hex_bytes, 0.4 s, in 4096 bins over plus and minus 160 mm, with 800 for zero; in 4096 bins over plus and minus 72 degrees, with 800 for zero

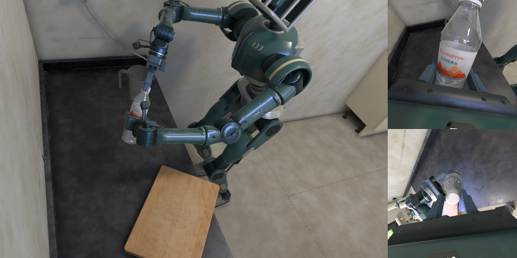R -44 725 848, -19 81 -55, 1 56 83, 42. L -70 833 788, -25 49 84, 95 31 10, 64. Camera 999, 14 73 67, 98 -19 0

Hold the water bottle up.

7FC8008047F9805D4E9EA800800800800800800826
